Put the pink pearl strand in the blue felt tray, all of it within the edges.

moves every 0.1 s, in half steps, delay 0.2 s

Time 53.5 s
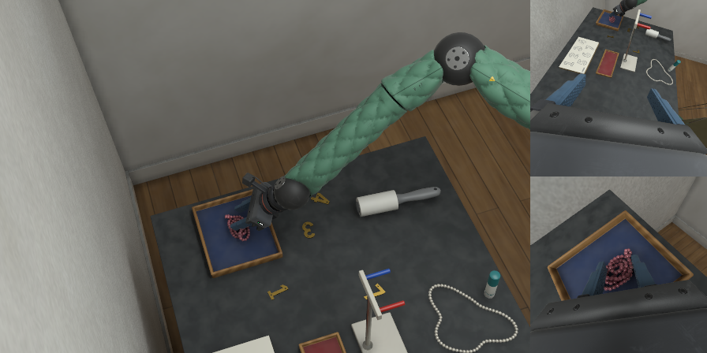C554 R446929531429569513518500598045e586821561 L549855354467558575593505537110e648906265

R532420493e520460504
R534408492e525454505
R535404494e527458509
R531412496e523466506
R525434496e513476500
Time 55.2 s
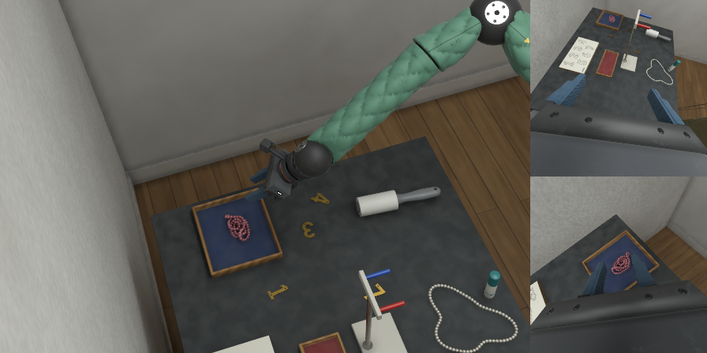C554 R459894529429569513518500598045e604803572 L549855354467558575593505537110e648906265

hold
hold
hold
hold
hold
hold
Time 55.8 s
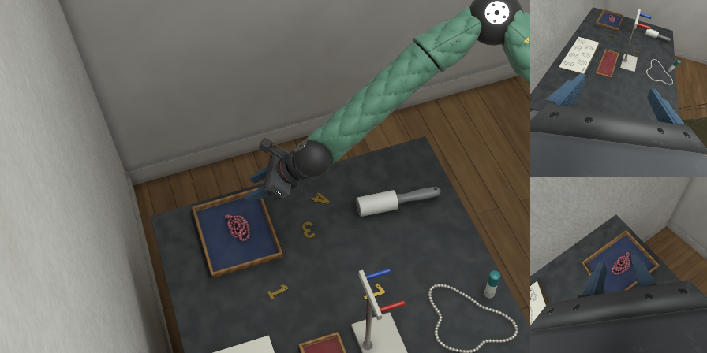C554 R459894529429569513518500598045e604803572 L549855354467558575593505537110e648906265

hold
hold
hold
hold
hold
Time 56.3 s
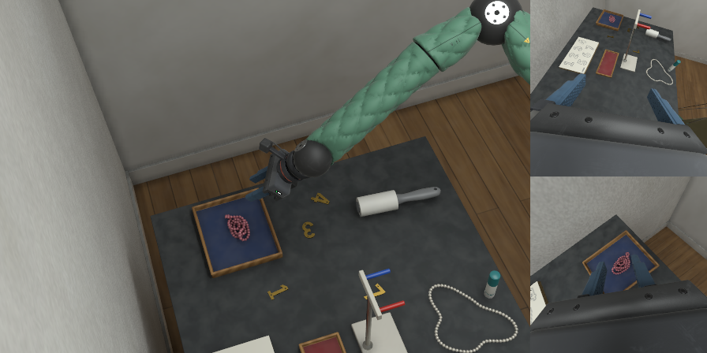C554 R459894529429569513518500598045e604803572 L549855354467558575593505537110e648906265

done
